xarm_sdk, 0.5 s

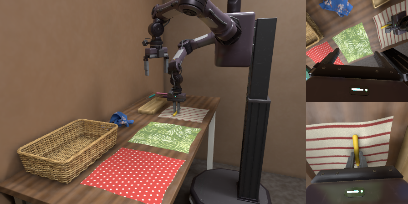R 358 31 18, 0 0 -100, 100 -8 0, 14. L 404 281 312, 0 0 -100, -57 -82 0, 110. Base. Camera 49 1356 489, 32 -90 -29, -95 -33 -3
right.set_servo_cartesian([358.4, 30.5, 18.2, -179.9, 0.3, 85.5])
right.set_gripper_position(108)
left.set_servo_cartesian([404.5, 280.7, 312.3, -179.9, 0.0, -34.9])
left.set_gripper_position(850)
base.move(0.0, 0.0, 0.0)

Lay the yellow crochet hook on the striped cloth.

right.set_servo_cartesian([358.7, 30.4, 17.6, -179.9, 0.2, 85.5])
right.set_gripper_position(224)
left.set_servo_cartesian([404.4, 280.7, 312.2, -179.9, 0.0, -34.9])
